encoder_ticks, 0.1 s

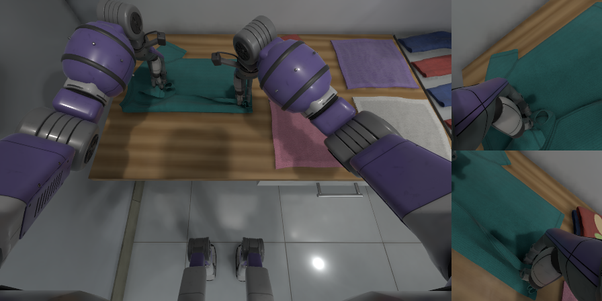R joints 73 14 -49 81 31 -93 44, 540 -44 786, -38 0 -92, 92 -1 -38, 0, tips 16 44 122, 20 58 125, 4 55 123, -13 54 122. L joints 74 20 -27 65 30 -87 13, 606 216 789, -38 0 -92, -92 1 38, 0, tips 16 -45 122, 21 -58 125, 4 -54 124, -12 -52 122. Torso joints 405. Base. Head 0 66. Camera 155 0 1262, 41 0 -91, 0 -100 0
2878,2206,1495,2973,2400,993,2543,0,16,44,122,20,58,125,4,55,123,-13,54,122,2886,2275,1742,2786,2386,1057,2200,0,16,-45,122,21,-58,125,4,-54,124,-12,-52,122,405,0,0,2048,2049,2798

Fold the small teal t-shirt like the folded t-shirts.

2867,2229,1474,3022,2370,1025,2575,0,15,43,122,20,55,124,4,58,124,-13,59,122,2849,2292,1750,2851,2372,1091,2219,7,15,-35,125,21,-59,125,4,-59,126,-12,-58,122,405,0,0,2048,2049,2797
